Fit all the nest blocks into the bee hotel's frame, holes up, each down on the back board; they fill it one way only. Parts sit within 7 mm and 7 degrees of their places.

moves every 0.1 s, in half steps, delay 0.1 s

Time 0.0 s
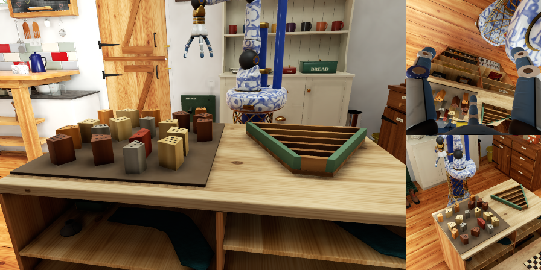C518 R495503602500600500594500466142t500418647i571541647m429541647e568427635

hold
B502499501
B507497503
B514495505
B521492508
B528489510
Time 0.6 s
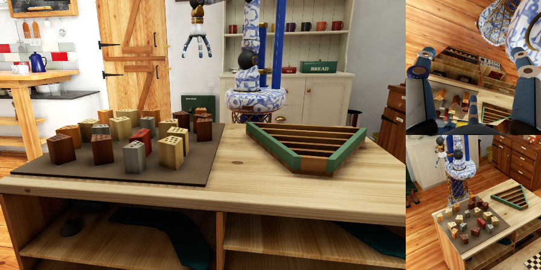C518 R491503595500600500595500468142t500418647i571541647m429541647e564427631

B534487513
B538486515
B542484516
B546483517
B549482518
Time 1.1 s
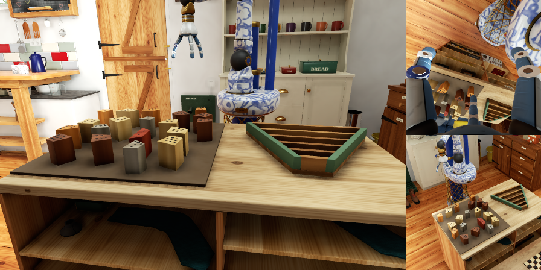C518 R480503575500600500596500473142t500418647i571541647m429541647e550427613

B550481519
B549481519
B548482518
B546483517
B542484516
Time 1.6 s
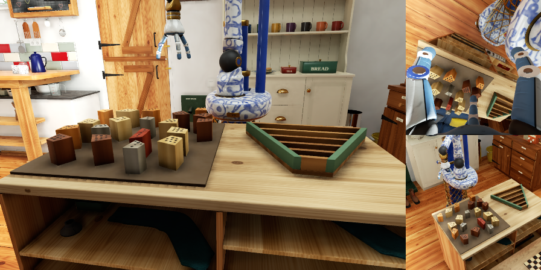C518 R467503547500600500598500480142t500418647i571541647m429541647e535427590

B538486514
B533488512
B527490510
B520492508
B513494505
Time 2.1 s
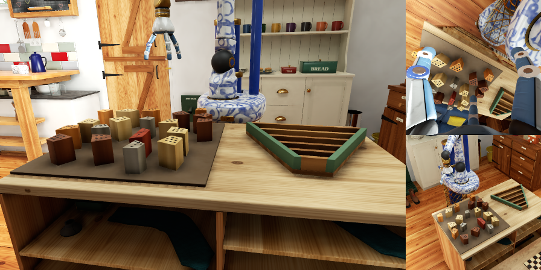C518 R460503529500600501599500484142t500418647i571541647m429541647e526427575

B506497502
hold
hold
R499500484t500504500i496498500m504498500
R500500462499500497500t500510500i492495500m508495500
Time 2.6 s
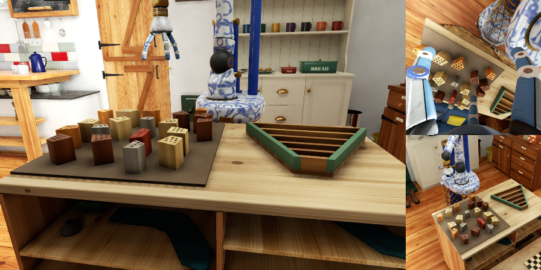C518 R459503526500600500599500484142t500419647i570540647m430540647e524427573

R503500429497498496500t500512500i490494500m510494500
R503500398496498495500t500510500i491495500m509495500
R502500373495500493500t500507500i491495500m509495500
R502500360493498492500t500506500i491495500m509495500
R503500353493498492500t500505500i491495500m509495500
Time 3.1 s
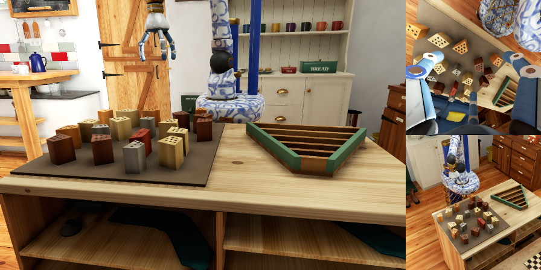C518 R460503494506600497599494486110t500435647i554531647m446531647e513428557

R503506353493498492500t500506500i491495500m509495500
R502532352493498492500t500507500i491495500m509495500
R502560352490500493500t500508500i491494500m509494500
R502584352490500493500t500508500i491495500m509495500
R503598353490498493500t500508500i496498500m504498500
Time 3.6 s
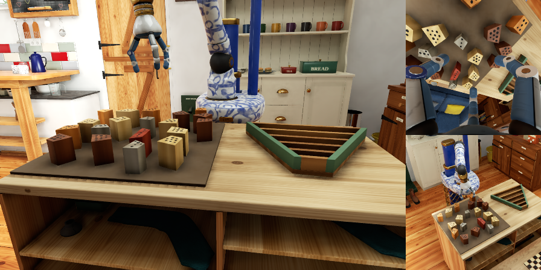C518 R461517454514599493598486488084t500446647i541524647m459524647e498440528

R501598354490498493500t500508500i496498500m504498500
R502586360492500494500t500508500
R503570380492500494500t500501500i493496499m507496499
R501558406491500495500t500509498i484490496m516490496
R499540441t500503499i498498499m502498499
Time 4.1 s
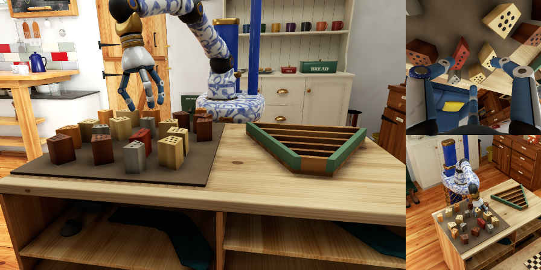C518 R461535424519598489597480490068t500453647i534520646m466520646e488468503

R499528470t500502500i505503501m495503501
R499516488
R499510497
Rm498501500
hold
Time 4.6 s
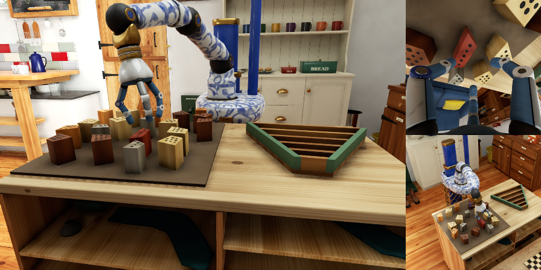C518 R461540420519597487597480490073t500455647i539522647m461522647e487473500

R498500499
hold
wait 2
Ri488493500m511494501
Ri491495502m509495502
Ri491495502m509495502
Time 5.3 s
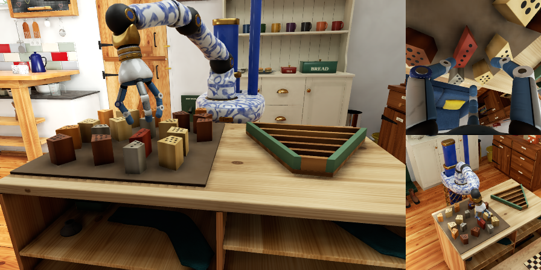C518 R461540420519597487597480490067t500455647i535520647m465520647e487473500

Ri490494501m510494501
Ri488493499m512493499
Ri487493498m513493498
Ri490494498m510494498
hold
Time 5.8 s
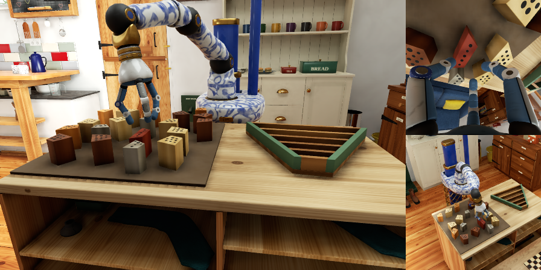C518 R461540420519597487597480490043t500455647i519511648m481511648e487473500

Ri497498499
hold
hold
R501502503
R501506503
R499510502
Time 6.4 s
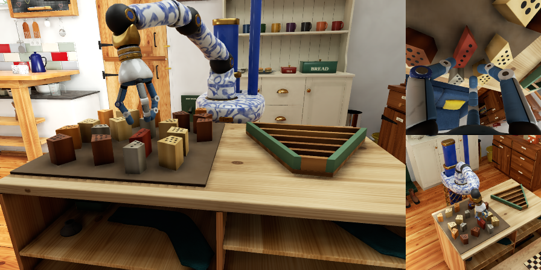C518 R461541420519597487597480490037t500455647i515509647m485508647e487472500

R498512504
R500510504500498500500
R500510504
R499510502
R499510502
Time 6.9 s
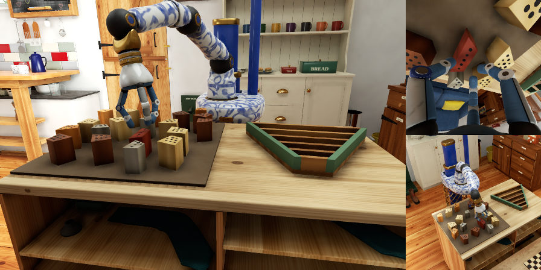C518 R461544421519597487597480491037t500455647i515509647m485508647e487472500

R500510500
R500512500
R500512500
R500510500
R500510500
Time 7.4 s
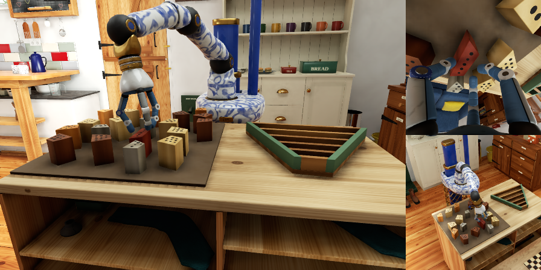C518 R461547421519597487597480491037t500455647i515509647m485508647e487473500

R500510500
R500510500
R500510500
R500512500
R500512500
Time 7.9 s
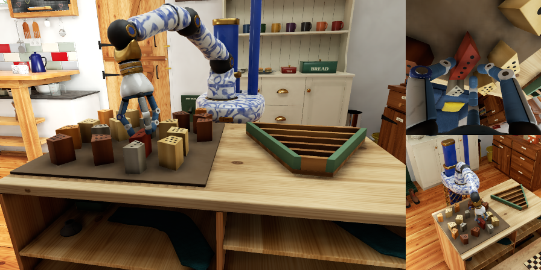C518 R461550421519597487597480491037t500455647i515509647m485508647e486474500

R500510500
R497510501
R497510501
R497510501
R496506500
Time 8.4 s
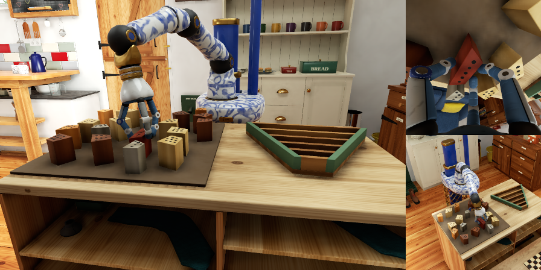C518 R460553421519597487597480491037t500455647i515509647m485508647e486475500

R496502500
R497500501
hold
hold
Rt500510500
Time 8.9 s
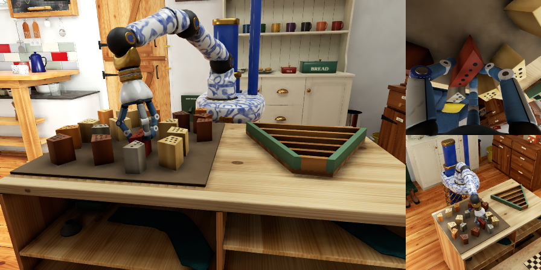C518 R460553421519597487597480491037t500455647i515509647m485508647e486475499

Rt500515500
Rt500513500
Rt500509499
R500500500t500512498
Rt500515497i500497500m500497499
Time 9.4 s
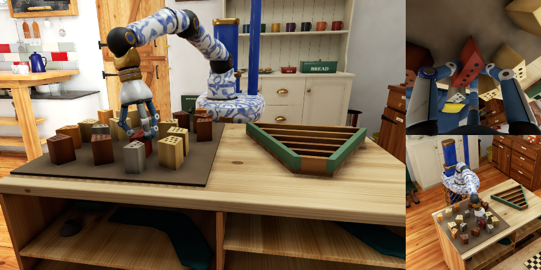C518 R460554421519597487597480491030t500468647i515511647m485511647e486475499

Rt500517495i500495499m500495498
Rt500517494i500492498m500492497
Rt500517493i500488498m500489497
Ri500486497m501486497
hold
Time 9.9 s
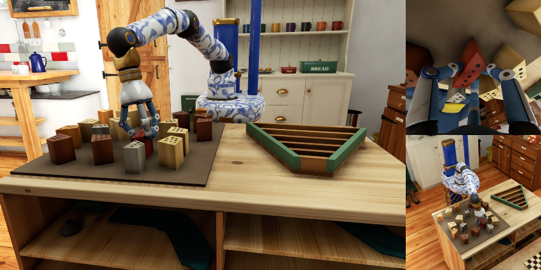C518 R460554421519597487597480491029t500469647i515511647m485511646e486475499

hold
R500478500
R503452499500502500500
R515422497500510500500
R533404492501522498500
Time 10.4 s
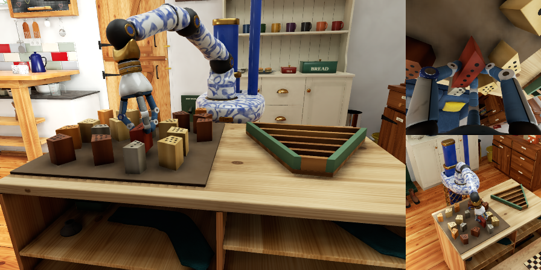C518 R461544421519597487597480487029t500468647i515510647m485510646e487472501

R568420486502542496500
R598450476501562494500
R622474468501578494500
R631490468501588494500e603452506
R635498468499590493500
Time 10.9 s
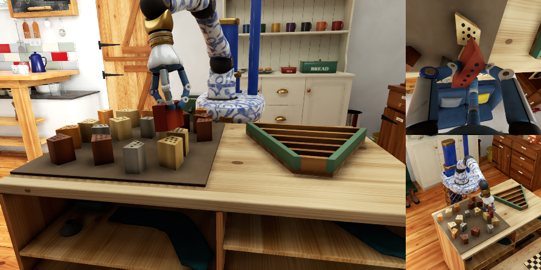C518 R488532414512597477572476434029t500468647i515509647m485510646e507457504

R634498467498590495500
R631498468498592495500
R630500470497590496500
R617500477497580496500
R598500481495568497500
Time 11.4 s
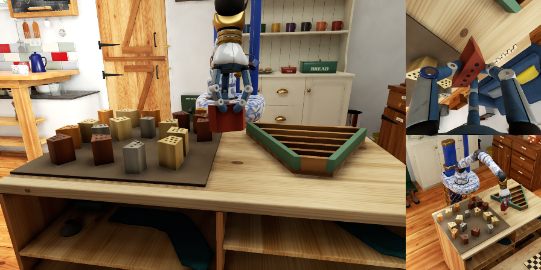C518 R522531405494596472500472404029t500468647i515509647m485510646e534457503

R565500486496548498500
R538500492498528499500
R514500498
R504498500
R500498500500500500500
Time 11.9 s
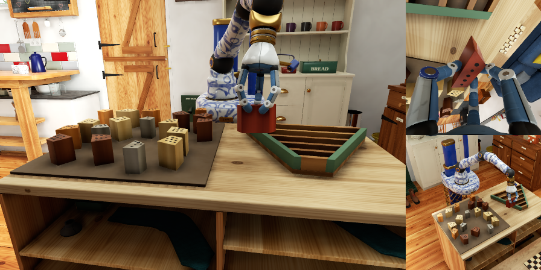C518 R532532403488595472477470407029t500468647i515509647m485510646e542461502

hold
hold
B500506500
B501516500
B501527500
B501536500
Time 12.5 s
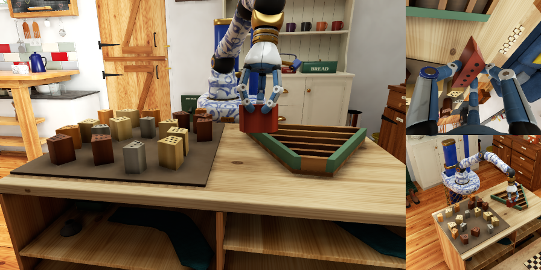C518 R536532402488595473477470407029t500468647i515509647m485510646e548461500

B501542499
B501544499
B501543500
B501538500
B500531500
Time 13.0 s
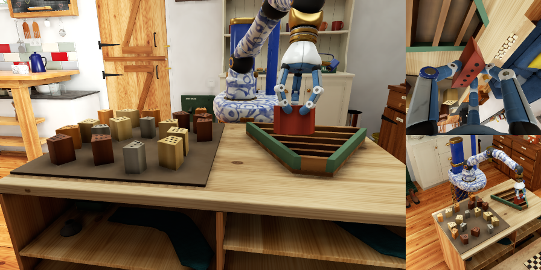C518 R558532398488595473476470407029t500468647i515509647m485510646e570461496

B500521500
R499498502 B500510500
hold
hold
hold
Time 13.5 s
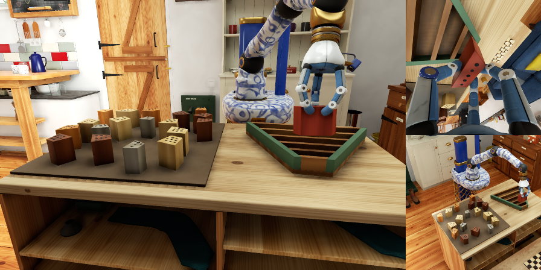C518 R565532397488595473476470407029t500468647i515509647m485510646e576461495

hold
hold
hold
R502502501
R501514503
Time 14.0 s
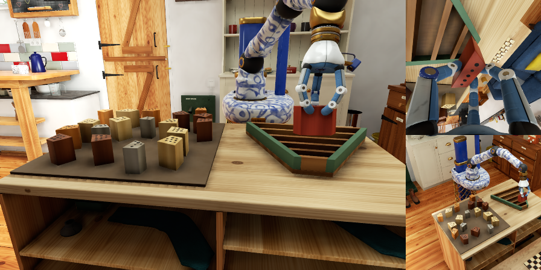C518 R565532397488595473476470407029t500468647i515509647m485510646e576461495

R499526502
R500528500
R500524500
R500516500
R500508500
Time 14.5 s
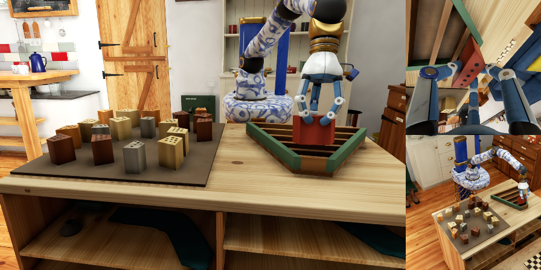C518 R565538397488595473476470407029t500468647i515509647m485510646e576463494

R500504500
hold
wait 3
R500500500
R499504497
R500506496
